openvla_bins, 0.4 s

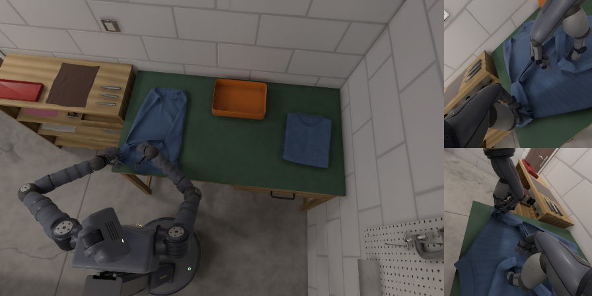R -457 43 1612, 0 36 93, -78 -59 23, 45, tips 15 17 124, 21 77 125, 4 77 125, -13 77 122, -28 80 109. L -614 60 1612, 0 36 93, -20 91 -35, 0, tips 14 -39 125, 22 -52 126, 7 -52 126, -13 -47 121, -27 -49 109. Base. Camera 2361, 0 -36 -93

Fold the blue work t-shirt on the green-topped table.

126 124 123 128 128 128 120 128 128 128 128 128 128 128 128 128 128 128 128 128 128 128 128 128 128 128 128 128 0 128 128 128 128 128 128 128 128 128 128 128 128 128 128 128 128 128 128
